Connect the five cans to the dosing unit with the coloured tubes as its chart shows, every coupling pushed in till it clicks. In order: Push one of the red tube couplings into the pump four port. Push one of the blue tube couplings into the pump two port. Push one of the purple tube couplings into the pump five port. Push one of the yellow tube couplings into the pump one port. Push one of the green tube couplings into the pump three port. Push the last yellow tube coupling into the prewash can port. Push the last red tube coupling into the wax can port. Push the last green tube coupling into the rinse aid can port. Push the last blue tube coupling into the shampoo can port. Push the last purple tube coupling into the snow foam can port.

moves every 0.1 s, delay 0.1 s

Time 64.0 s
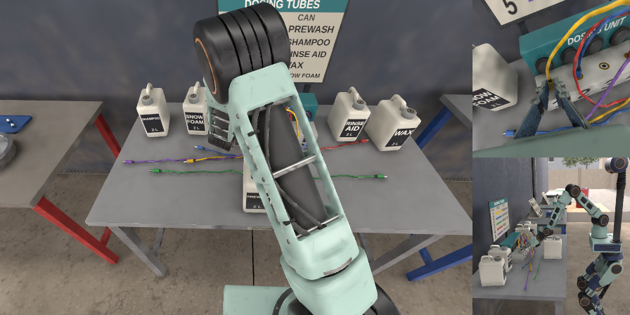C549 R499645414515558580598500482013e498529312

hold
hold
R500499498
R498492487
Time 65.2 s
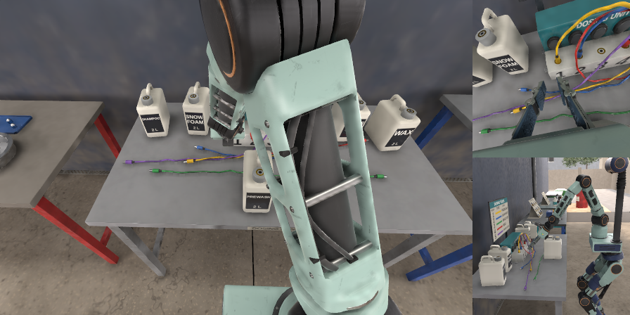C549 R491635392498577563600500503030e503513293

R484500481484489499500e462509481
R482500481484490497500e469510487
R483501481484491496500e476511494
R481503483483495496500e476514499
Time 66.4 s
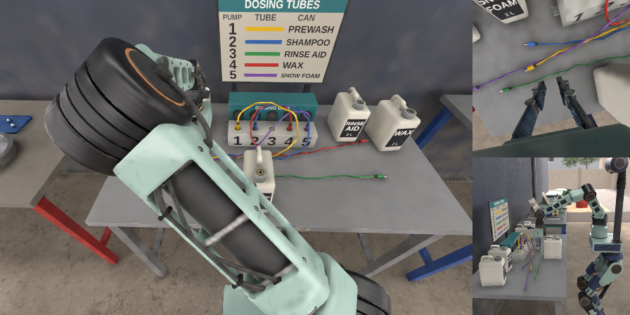C549 R466635375501600506599500487030e471532290

R485502499491517502500
R486501499492516503500
R486501500492517503500
R485501501492517504500
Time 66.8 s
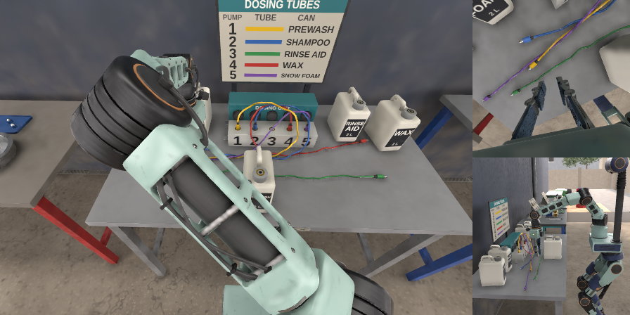C549 R460636375498600494594500465030e470537295

R486502501493517505500
R487502501493517505500e502510513
R487501501493517505500e502510512
R486501501493517505500e503507511
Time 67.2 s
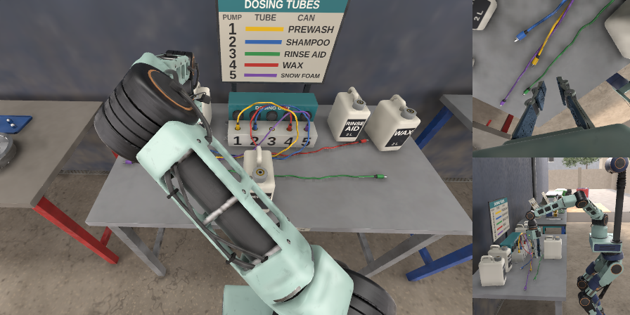C549 R454636375490598485582500443030e471542301

R487501501494518506500e504504509
R487502501495517506500
R488503500495517507500
R488503500495517507500
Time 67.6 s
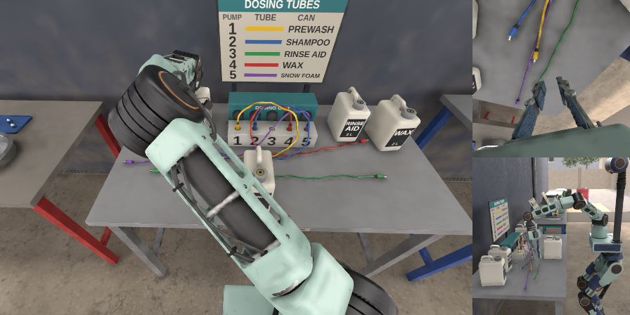C549 R448637376477595480564500423030e472544305

R488503500496518507500
R488503500496518507500
R489503499496517507500
R489505500497517507500
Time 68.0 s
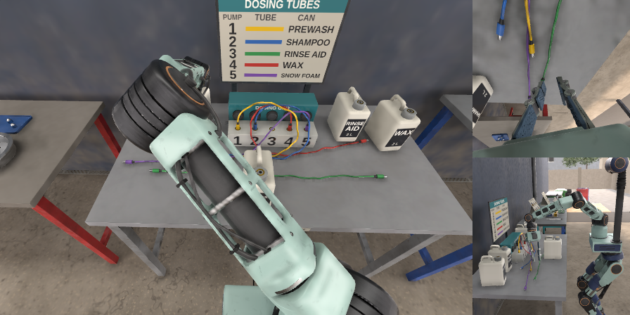C549 R444638376462591482542500409030e474543306

R488506499498518507500e498495493
R488507498499518507500e496494490
R489508498499518506500
R489511498499517506500
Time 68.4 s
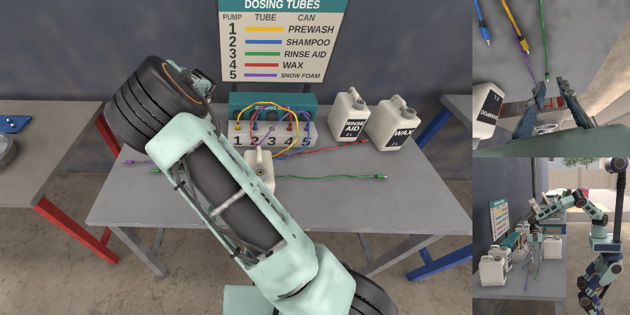C549 R438642375448585493513500401030e473540302

R491514499500516505500
R492516499500513503500
R493517499500509502500
R496512500501505501500
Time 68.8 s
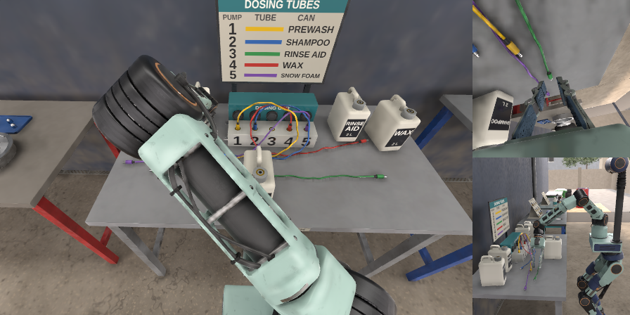C549 R435647375444582503495500400030e472539300

R498506500
R500500500500500500500
R500500500
hold
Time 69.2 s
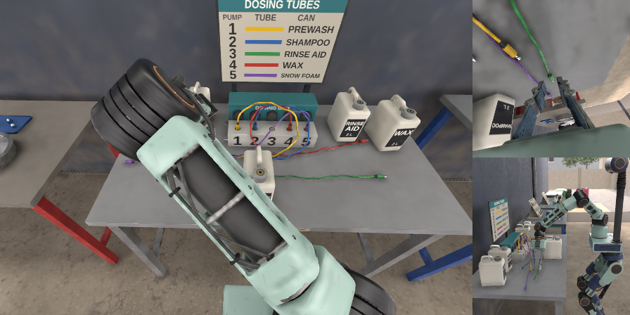C549 R434650375443582505492500400030e471540300

R493504501500498499500
R485510503500497499500e491514503
R483515504500497499500
R485517504500497499500
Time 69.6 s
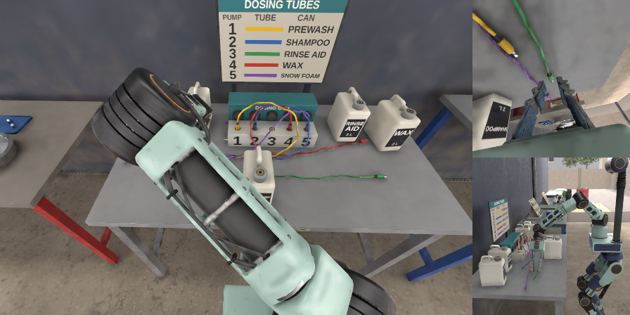C549 R430653376444583503495500400030e470543301

R489517503
R493516501
R497512500
R498508500
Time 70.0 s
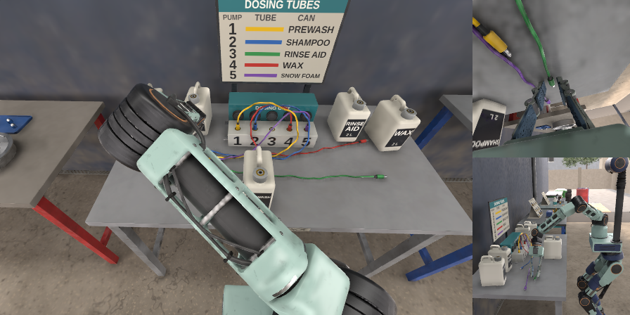C549 R426660377445583501497499400030e467550304

R499505500
hold
hold
R500500500500500500470
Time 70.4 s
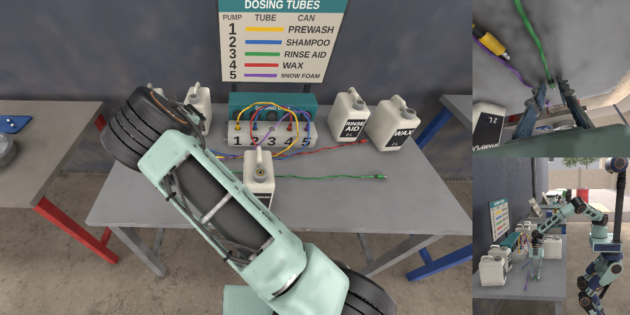C549 R425662377444583502497500400030e467551304

hold
hold
hold
hold
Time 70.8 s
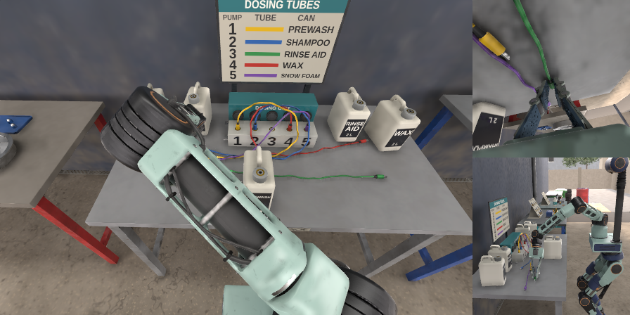C549 R425662377444583501497500400014e467551304

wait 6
R500501500
hold
hold
R505486499
R511471499500499499500e505482491
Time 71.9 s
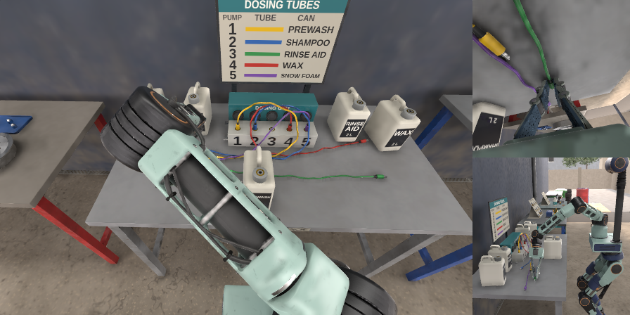C549 R426661376444583501497500400013e467551304

R517458500500498497500e507477488
R522455500500496495500e509476488
R526453500500494491500e509477487
R528452500500492488500e507481488
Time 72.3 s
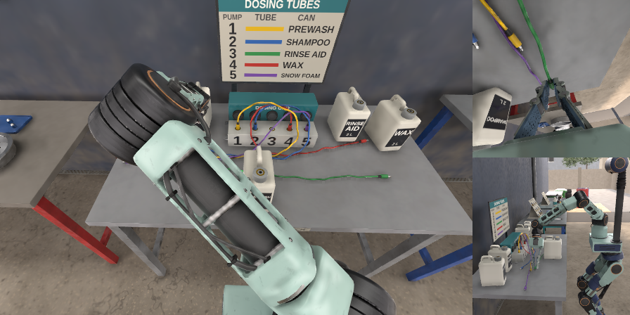C549 R434643376449586500501501400013e470541300

R526455500500491486500e504487490
R527456500501490484500e502490491
R527458500502489484500e502492492
R527459500502488484500
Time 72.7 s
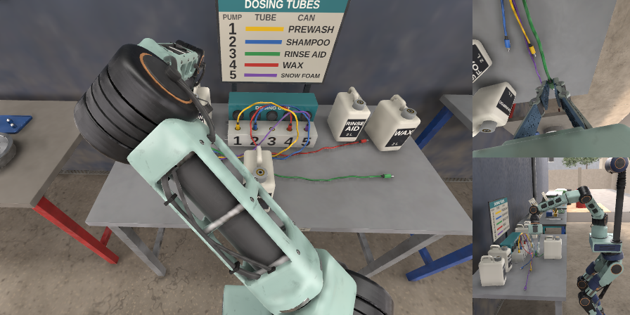C549 R445624376468595496514501401013e472534294

R528461501503488484500
R529463500504488485500
R530465501504488486500
R531469502504488486500
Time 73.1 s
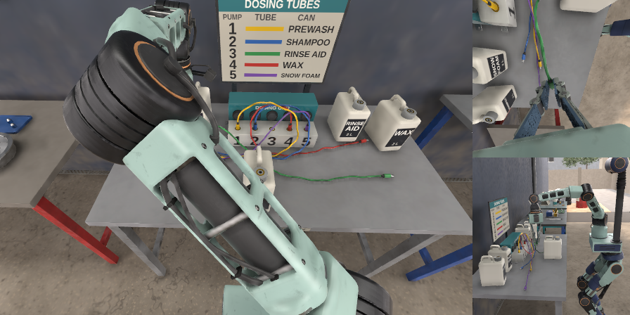C549 R457607376490599498532501405013e474530291

R533473504505487486500e500494491
R534476504506486487500e500493488
R535482505506486488500e501492487
R536487506507487489500e502492486
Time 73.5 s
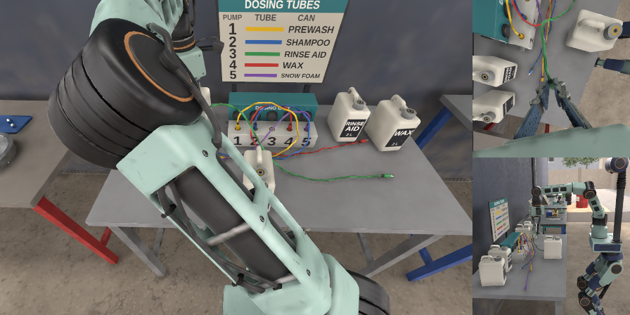C549 R472596378509599506550500413013e475527287

R536493508507487489500
R536497508507486490500
R535502510508485490500
R534505510509485491500
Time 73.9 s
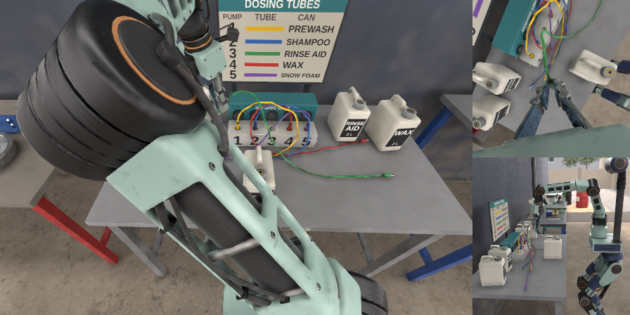C549 R487593381521596519567500426013e477522280

R532508510509485492500
R532511511509485492500
R530514512509485493500
R527516512510485494500
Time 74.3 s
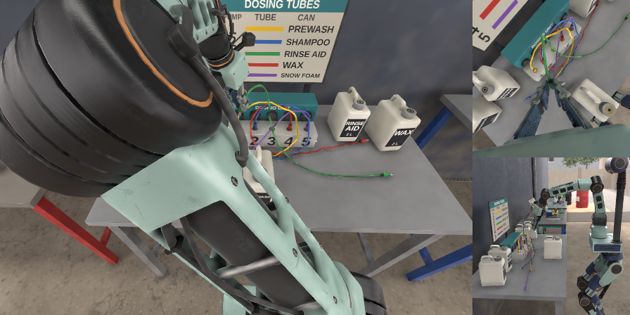C549 R502597386526589537582500443013e480518274

R526518512510485495500
R524519512510485496500
R524521512510484496500
R522521512510484497500
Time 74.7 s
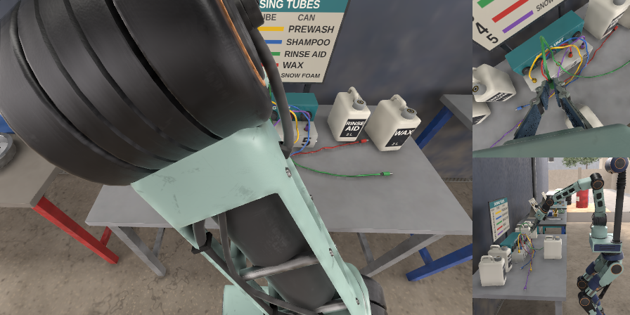C549 R513605391522581554593500463013e487513273

R518518510509487498500
R514514508507490499500
R512513507506490499500
R512512507505491500500
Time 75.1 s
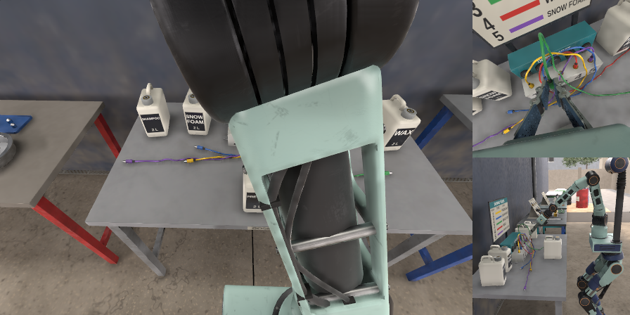C549 R521612395514573567598499481013e501508278

R511510507505492500500
R509508507505492500500
R508508507505492500500
R512512509506491500500
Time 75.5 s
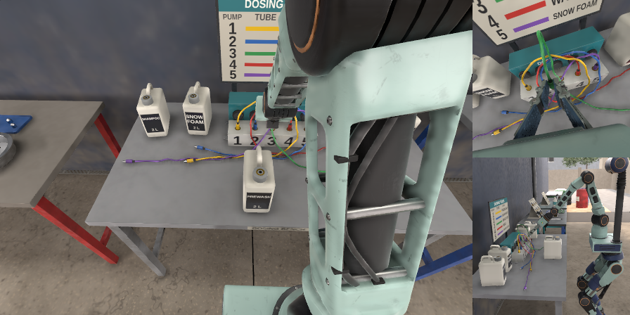C549 R526617398506568573600499493013e516506285

R517522514508489500500e529511533
R519529519508487501500e528519543
R516534523506488502500
R511532524504492502500
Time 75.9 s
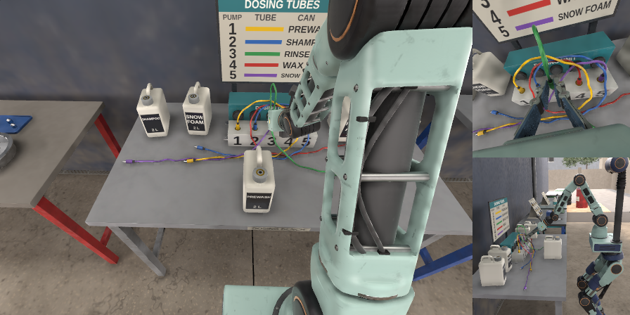C549 R533629406491559580599500511013e531513303

R506526521502496501500
R501517515501499500500
R500508507
hold
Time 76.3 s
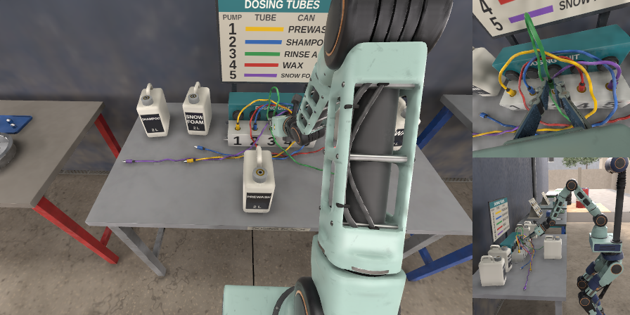C549 R535637413487557581599500515013e534520312

hold
R500500500
hold
hold
